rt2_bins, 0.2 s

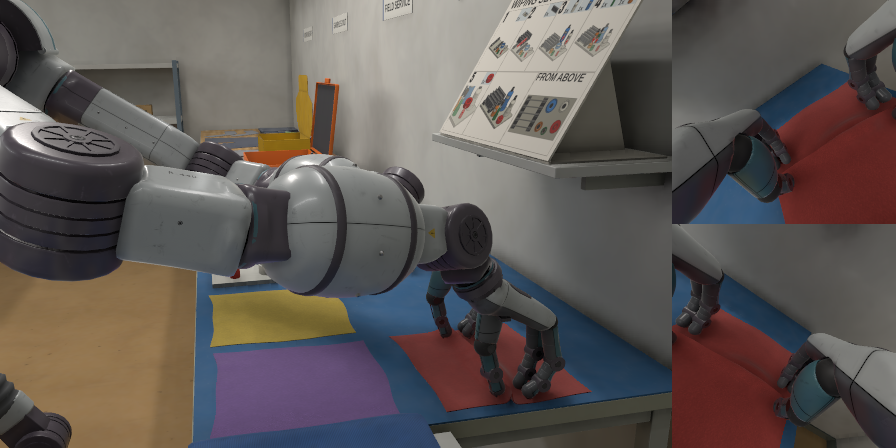R 880 -380 21, -2 0 -100, 100 4 -2, 18, tips 21 37 153, 29 75 154, 6 77 154. L 872 -184 20, -2 0 -100, -100 -3 2, 17, tips 22 -38 153, 30 -75 154, 6 -76 154. Base. Camera 512 -1118 455, 16 96 -25, 99 -17 -2

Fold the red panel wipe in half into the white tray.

0 128 128 128 128 128 128 200 128 126 128 128 132 128 128 132 128 128 128 128 128 128 128 217 128 128 128 128 128 128 128 128 128 128 128 128
